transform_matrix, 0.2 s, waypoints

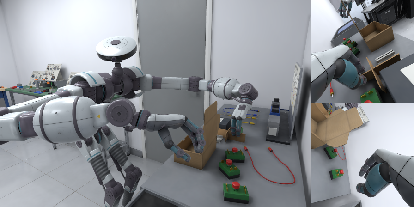R 786 -356 1096, 68 -5 -73, 46 81 37, 24, tips 22 36 153, 30 80 154, 6 81 155. L 818 193 949, -4 -11 -99, -2 99 -11, 0, tips 21 -48 152, 29 -66 154, 6 -66 154. Base. Camera 997 -856 1403, -54 80 -26, 83 55 -5
right matrix: -0.576 0.455 0.679 0.786 0.585 0.810 -0.047 -0.356 -0.572 0.370 -0.733 1.096; gripper: 0.024; thumb: 0.022 0.036 0.153; index: 0.030 0.080 0.154; middle: 0.006 0.081 0.155
left matrix: -0.999 -0.017 -0.042 0.818 -0.012 0.994 -0.107 0.193 0.044 -0.107 -0.993 0.949; gripper: 0.000; thumb: 0.021 -0.048 0.152; index: 0.029 -0.066 0.154; middle: 0.006 -0.066 0.154
base: 0.000 0.000 0.000

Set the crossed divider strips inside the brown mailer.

right matrix: -0.591 0.444 0.673 0.787 0.570 0.821 -0.042 -0.352 -0.571 0.359 -0.738 1.096; thumb: 0.021 0.036 0.154; index: 0.030 0.081 0.154; middle: 0.006 0.081 0.154
left matrix: -0.999 -0.017 -0.042 0.818 -0.012 0.994 -0.107 0.193 0.043 -0.107 -0.993 0.953; thumb: 0.024 -0.073 0.142; index: 0.029 -0.048 0.147; middle: 0.006 -0.058 0.149
